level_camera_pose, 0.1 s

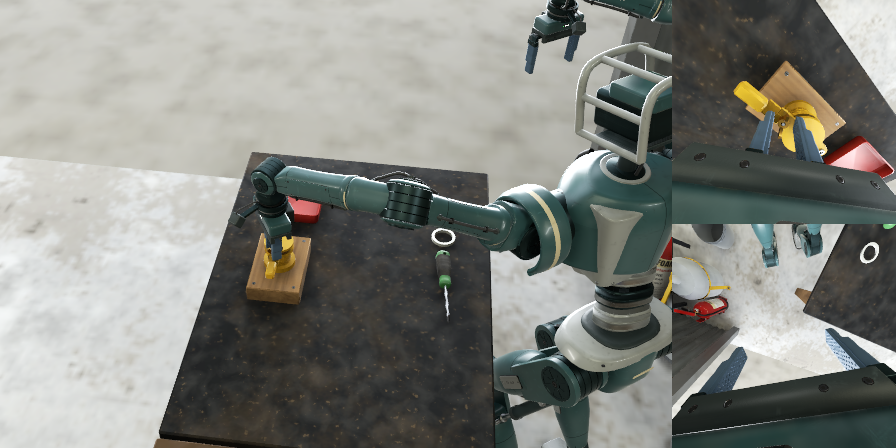R 529 988 1652, 0 100 0, -88 0 -48, 110. L -111 1220 1237, 0 100 2, -39 -2 92, 28. Base. Camera 2204, 1 68 73, 100 -2 0
R632747663500600500412500452110 L472805559500600502461498592028 B500500500

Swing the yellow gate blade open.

L472798557500600502447498585038
